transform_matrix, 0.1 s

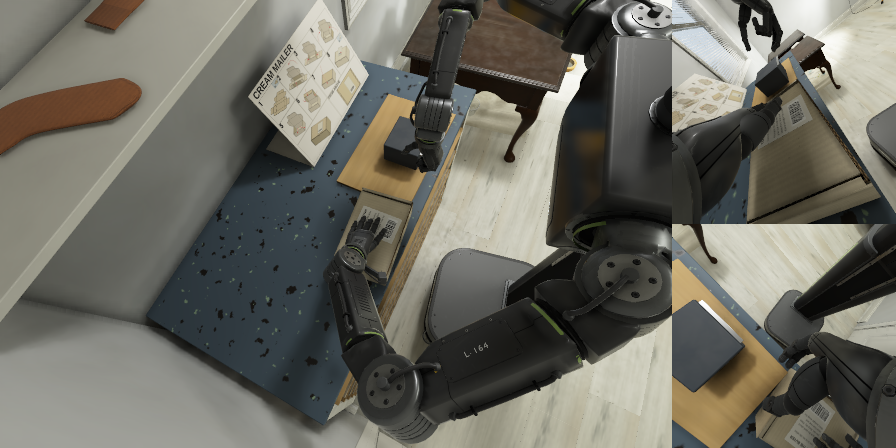R 384 -136 969, 61 -6 -79, -79 7 -61, 50, tips 12 8 105, 20 71 105, 5 70 105, -9 34 55, -18 33 50. L 441 111 887, -4 -7 -100, -7 100 -7, 20, tips 47 -87 62, 23 -121 81, 2 -119 95, -15 -120 83, -33 -100 75. Base. Camera 313 391 1759, 25 -34 -91, -94 -31 -14
right matrix: -0.087 -0.787 0.611 0.384 -0.996 0.066 -0.056 -0.136 0.004 -0.614 -0.790 0.969; gripper: 0.050; thumb: 0.012 0.008 0.105; index: 0.020 0.071 0.105; middle: 0.005 0.070 0.105; ring: -0.009 0.034 0.055; little: -0.018 0.033 0.050
left matrix: -0.997 -0.070 -0.043 0.441 -0.067 0.995 -0.072 0.111 0.048 -0.069 -0.996 0.887; gripper: 0.020; thumb: 0.047 -0.087 0.062; index: 0.023 -0.121 0.081; middle: 0.002 -0.119 0.095; ring: -0.015 -0.120 0.083; little: -0.033 -0.100 0.075
base: 0.000 0.000 0.000

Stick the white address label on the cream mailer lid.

right matrix: -0.087 -0.787 0.611 0.384 -0.996 0.066 -0.057 -0.136 0.005 -0.614 -0.790 0.969; thumb: 0.013 0.008 0.105; middle: 0.005 0.071 0.105; ring: -0.009 0.034 0.056
left matrix: -0.996 -0.069 -0.049 0.429 -0.066 0.995 -0.073 0.113 0.054 -0.069 -0.996 0.865; gripper: 0.024; thumb: 0.046 -0.087 0.062; middle: 0.003 -0.128 0.087; ring: -0.015 -0.121 0.082; little: -0.033 -0.102 0.073
